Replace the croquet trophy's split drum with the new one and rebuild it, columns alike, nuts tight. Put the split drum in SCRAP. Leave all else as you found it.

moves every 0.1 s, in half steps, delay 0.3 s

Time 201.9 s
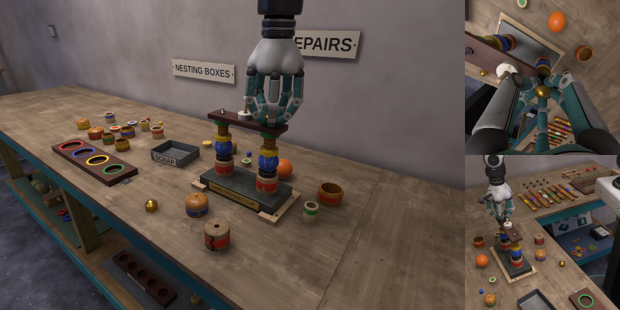C527 R519537380499600501538501407021t500481646i518494647m511515647r489515646l482494647e448418332

R499498497500604500500
R499498497500578500500
R499498497500536500500
hold
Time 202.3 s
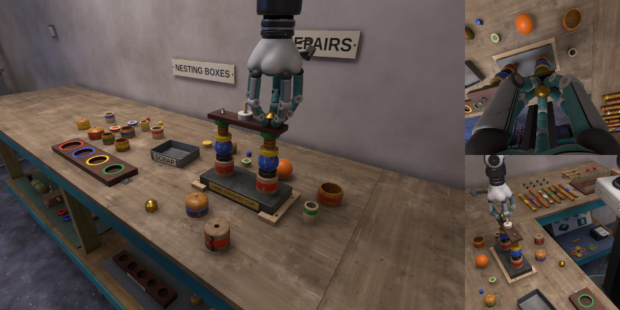C527 R519537380500600500460500408021t500481646i518494647m511515647r489515646l482494647e448418333

hold
Rt500507496i489504494m493491494r506491494l512503494
R499498497500498500500t500502499i497501499m498497499r502497499l504501499
Rt500499500i501500500m500501500r500501500l499500500
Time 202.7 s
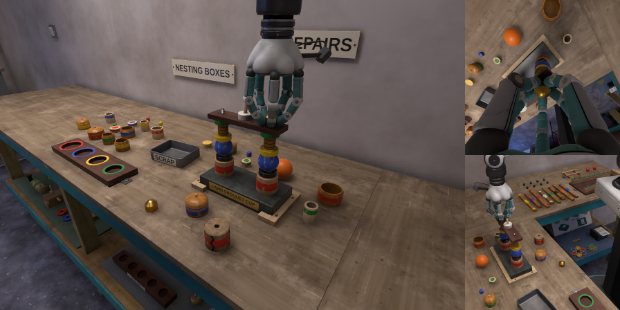C527 R519537380500600500431500427021t500481646i518494647m511515647r489515646l482494647e447418332

R499498497500490500500r500501500
R499498497500454500500m500501499r500501499
R499498497500416500500t500499499i501500499m501500499r500501499l499500499
R499498497500398500500t500497500i503498500m503502500r498503500l497499500
R499498497502394501500t500494500i506497499m504504500r497504500l494498499
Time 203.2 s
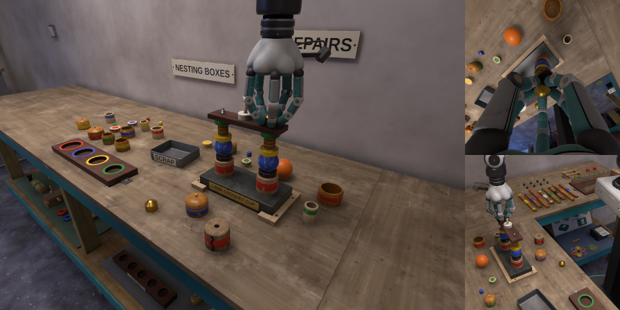C527 R519537380500600500434500425025t500479647i519494647m512517647r488516647l481494648e447418332

R499498497502394501500l495499499
R501498498500394500500t500498500i503499500l497499500
R501498498500394500500m500501500
R499498497502394501500i499501500l501500500
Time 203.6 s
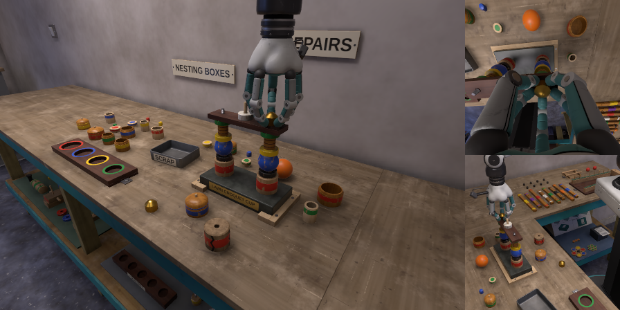C527 R519537380499600500498500400031t500476647i522493647m514518647r486519647l478492647e448418332

R499498497502394501500i499501500
R499498497500394500500
R499498497500394500500
R498498499500394500500
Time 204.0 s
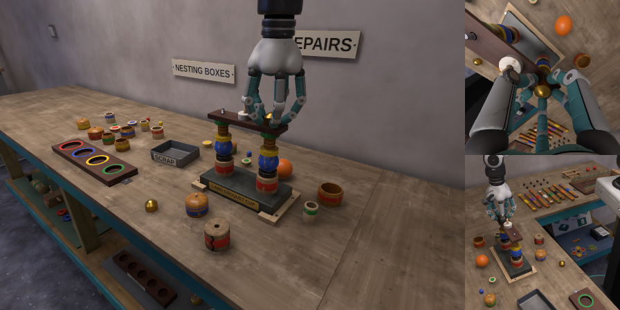C527 R519537380499600500570501428036t500474646i525492647m515521647r485521647l475492647e448418333

R499498497502394501500
R499498497502396501500
R501498498500396500500
R500498500501394498500
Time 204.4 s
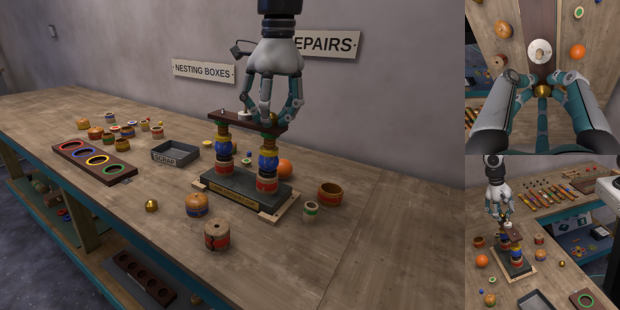C527 R519537380499600499600501500036t500474647i524492646m515521647r485521647l476492646e448418333

R498498499500394500500
R497498497500394500500
R499498497500394500500
R499498497500394500500
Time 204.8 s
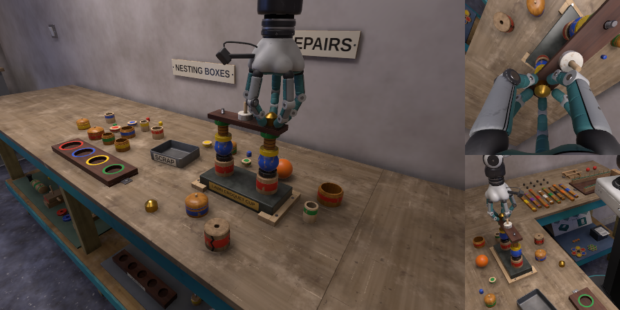C527 R519537380499600499570501571036t500474647i524492646m515521647r485521647l476492646e448418333

R499498497500394500500
R499498497502394501500
R499498497502394501500
R499500497500396500500
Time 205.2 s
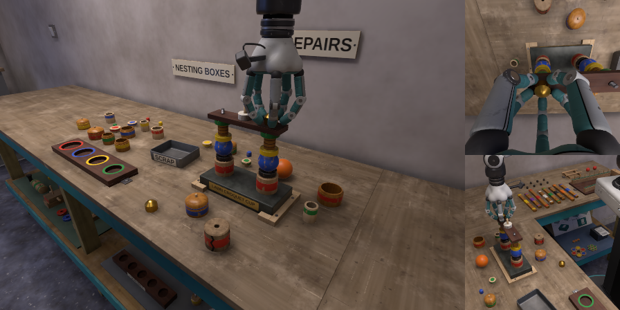C527 R519537380500600499498501600036t500474647i524492646m515521647r485521647l476492646e448418333

R499500497500396500500
R499498497500394500500
R499498497501394498500
R499498497503394499500
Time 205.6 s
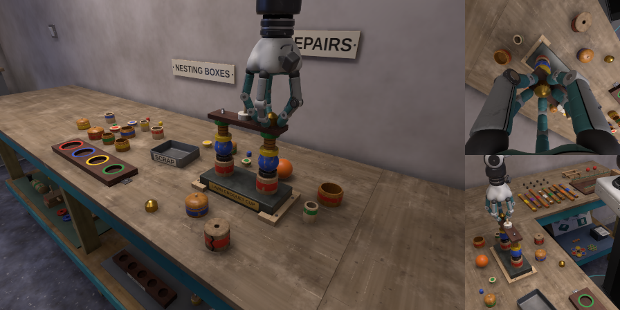C527 R519537380500600499427500569036t500474647i524492646m515521647r485521647l476492646e447418333

R499498497500394500500
R499498497500422500500
R499498497500464500500
hold
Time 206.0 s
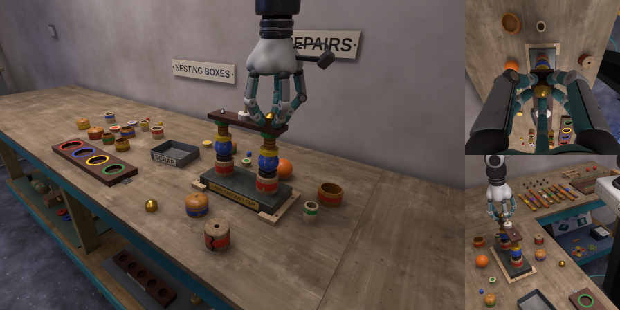C527 R519537380501600500400501496036t500474647i524492646m515521647r485521647l476492646e447418332

hold
hold
R499500497500504500500t500504500i497501500m498497500r502497500l503501500
Rt500505500i496501500m497496500r503496500l504502500
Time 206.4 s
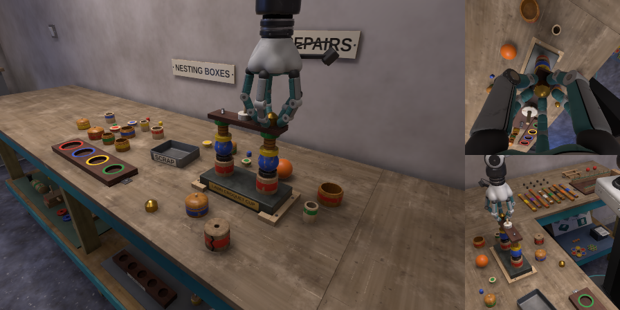C527 R519537380501600500408501461036t500474647i524492646m515521647r485521647l476492646e447418332

R500498500500504500500t500505500i495501500m497496500l504502500
R500498500500512500500t500505500i495501500m497496500r503496500l505502500
R499498497500548500500t500505500i495502500m497496500r503496500l505501500
R499498497500584500500t500503500i495502500m500499500r503496500l505501500
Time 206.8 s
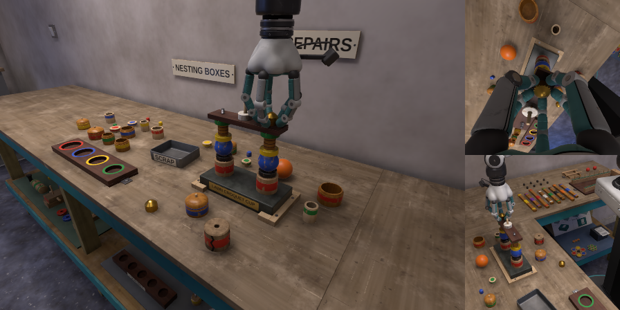C527 R519537380500600500407500463029t500478647i522493647m513518647r487518647l478493647e447418333

R499498497500602500500t500502499i497502498m497497498r502497498l503501498
R499500497500606500500t500506496i492503495m494492495r505492495l508503495
R499500497500606500500t500510494i486505491m490487491r508488491l513504492
R499498497500604500500t500511494i485506491m490487491r509487491l515504492
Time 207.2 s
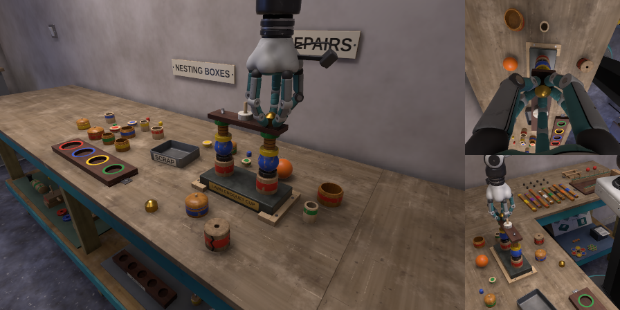C527 R519537380500600500400500506024t500481647i519493648m512517648r488516648l481494648e447418333

R499498497500604500500
R499496497500606500500
R499496497500606500500
R499498497500606500500i486505492
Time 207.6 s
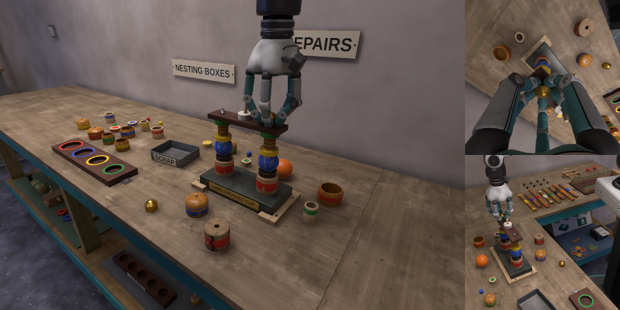C527 R519537380500600499434500575022t500482646i518494646m511515646r489515646l482494646e448418333

R499496497500606500500
R499496497500606500500
R499498497500606500500
R499496497500606500500
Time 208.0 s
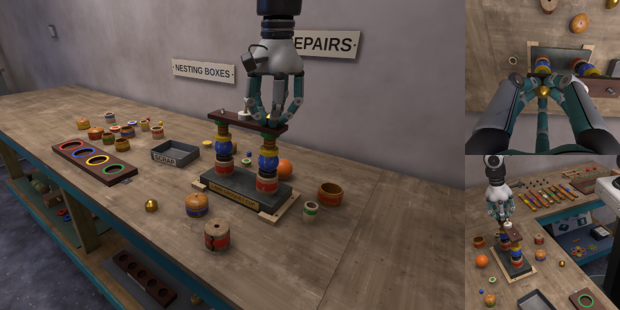C527 R519537380500600499507501600022t500482646i518494646m511515646r489515646l482494646e448418333

R499496497500606500500
R501498498500606500500
R499498497500604500500
R499496497500604500500
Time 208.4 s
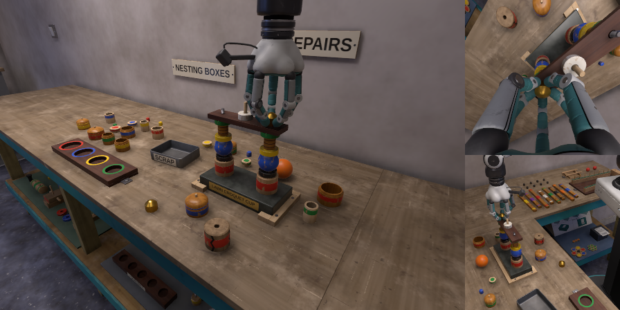C527 R519537380499600500576501564022t500482646i518494646m511515646r489515646l482494646e448418333

R499496497500606500500
R499498497500606500500
R499498497500606500500
R499496497500606500500
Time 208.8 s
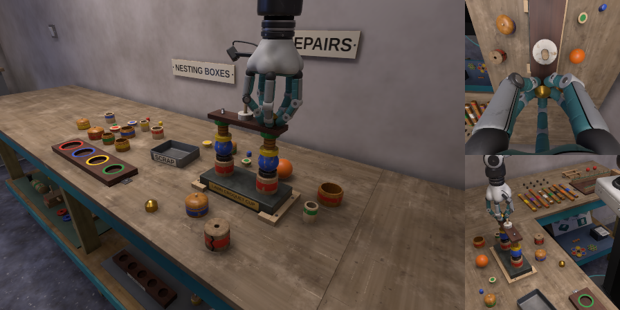C527 R519537380499600500600501491022t500482646i518493646m511515646r489515646l482494646e448418333

R499496497500606500500
R499498497500606500500
R499498497500606500500
R499496497500604500500
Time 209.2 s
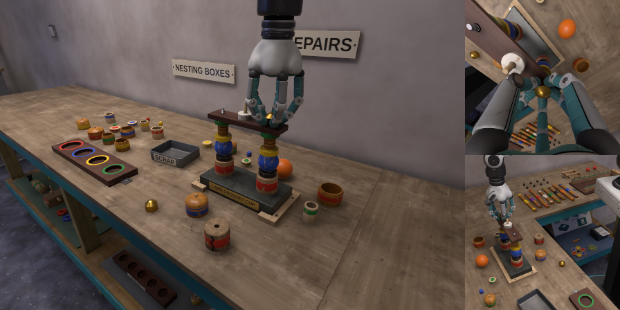C527 R519537380499600501563501423022t500482646i518493646m511515646r489515646l482494646e448418333

R499498497500604500500
R499498497498606499500
R499496497498606499500
R499498497500578500500
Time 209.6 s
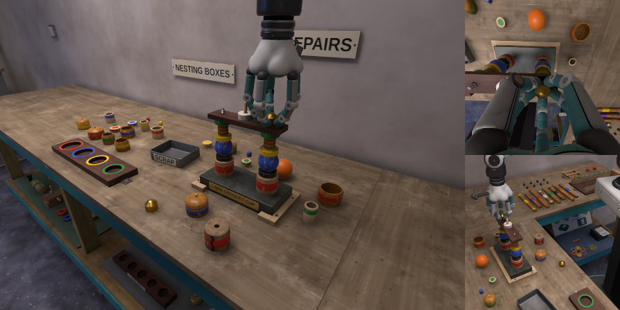C527 R519537380500600501490501401022t500482646i518493646m511515646r489515646l482494646e448418332

R499498497502536501500
hold
hold
Rt500508496i490504495m493492495r506491495l510503495
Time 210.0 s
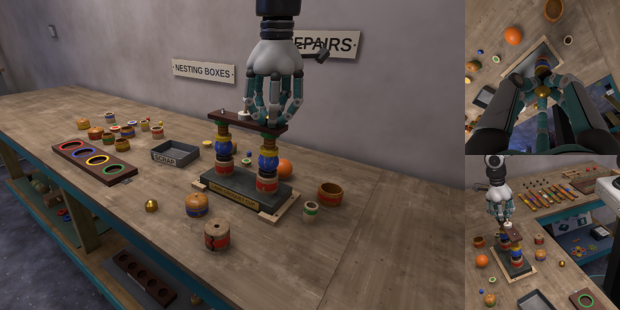C527 R519537380500600501432501427022t500482646i518493646m511515646r489515646l482494646e447418333

R499496497500498500500t500502499i497501499m498498499r502497499l503501499
R499496497500496500500t500499500i501500500m501500500r500501500l499500500
R499498497500490500500
R499498497500456500500t500499499m500500499r500501499l499500499
R499498497500416500500i501500499m500501499r500501499
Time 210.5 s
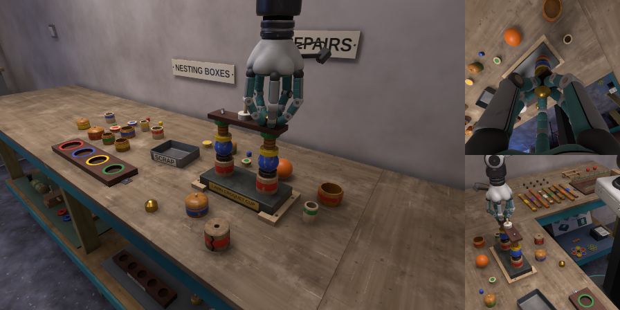C527 R519537380500600501432501427023t500481647i518493647m512516647r488516647l482494647e448418332

R499498497500398500500t500497500i503498500m502503500r498503500l497499500
R499498497500396500500t500495500i505498500m503504500r497504500l495499500
R499498497500396500500l495499500
R501498498502396501500i502500500l497499500
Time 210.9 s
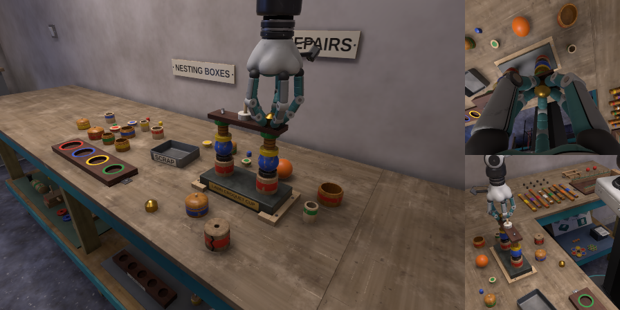C527 R519537380500600501468500405027t500479646i520494646m512517646r487517646l480493646e448418332

R501498498502394501500
R499498497501394498500
R499498497501396498500
R499498497500396500500
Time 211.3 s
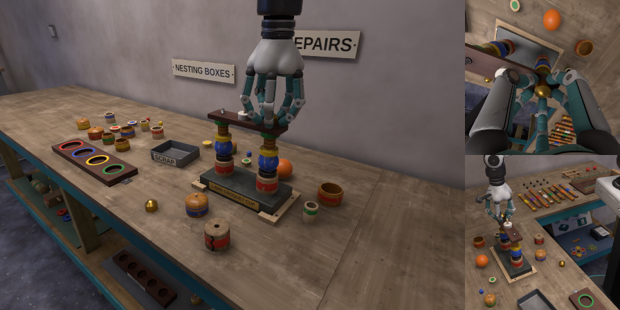C527 R519537380499600500544501410035t500474646i524492647m515521646r485521646l475492646e448418333

R499500497500396500500
R499498497500396500500
R499498497500394500500
R500498500500394500500
